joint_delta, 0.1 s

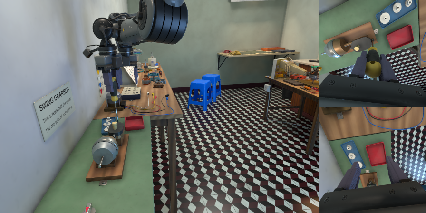R joints 9 40 -45 109 -83 -56 35, 270 -204 207, 1 0 -100, -100 -9 -1, 62. L joints 10 2 -66 90 72 -101 146, 301 -20 226, -2 1 -100, -46 -89 0, 30. Torso joints 729. Base. Camera 120 704 409, 1 -94 -35, -100 1 -4

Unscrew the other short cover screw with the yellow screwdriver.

R501500500500499500501500 L505509491513500493503470 B500500500
